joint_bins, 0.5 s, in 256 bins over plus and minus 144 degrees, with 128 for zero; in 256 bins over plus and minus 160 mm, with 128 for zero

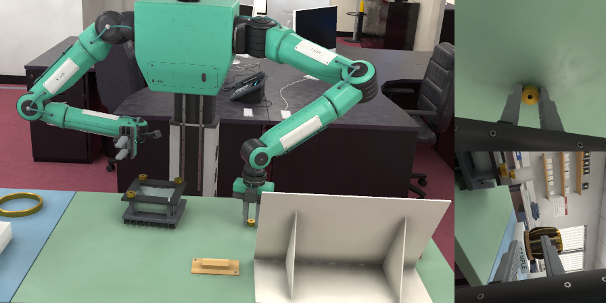R joints 11 48 -99 130 -85 -95 9, 301 -170 125, 100 0 0, 0 0 100, 30. L joints 76 53 -113 108 -110 61 55, 484 281 18, -1 0 -100, 13 99 0, 23. Torso joints 781. Base. Camera 2004 375 805, -93 -11 -35, -13 99 4

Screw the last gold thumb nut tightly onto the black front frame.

128 128 128 128 128 128 128 69 129 120 134 128 131 135 165 0 128 128 128 128
